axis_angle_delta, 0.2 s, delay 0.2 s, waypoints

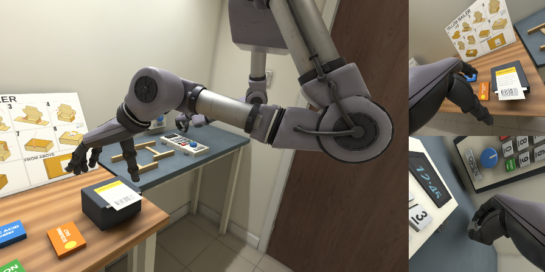R 359 -513 42, -4 -51 -86, 95 -28 12, 20, tips 15 29 125, 22 64 126, 5 64 125, -12 42 57, -28 40 52. L 260 300 188, 0 0 -100, -100 0 0, 96, tips 15 12 123, 26 -105 124, 5 -106 125, -16 -106 122, -40 -102 103. Base. Camera -12 673 443, 19 -93 -32, -96 -24 13

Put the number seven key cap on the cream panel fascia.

right position: -2.3 0.6 -0.4; rotation: -0.02 0.01 -1.00 26.4; gripper: 0.6; thumb: 0.1 0.8 -0.2; index: 0.0 -0.5 -0.1; middle: 0.0 -0.3 -0.1; ring: 0.0 0.0 0.0; little: 0.0 0.0 0.0
left position: 0.0 0.0 0.0
base: 0.0 0.0 0.0
